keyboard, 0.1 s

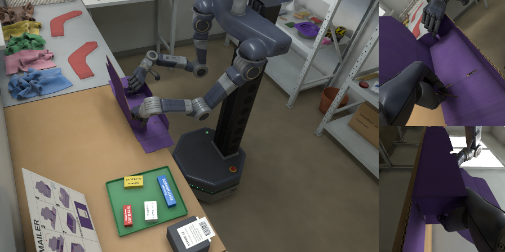R -221 1041 1229, -72 50 -48, 33 -36 -87, 0, tips 16 46 121, 22 57 120, 6 45 75, -10 40 66, -21 39 60. L -120 1039 998, -4 100 -2, 53 0 -85, 0, tips 7 -35 123, 19 -40 121, 6 -45 63, -10 -43 56, -22 -42 51. Base. Camera 1087, 7 72 69, 100 -10 0

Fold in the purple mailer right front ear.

-
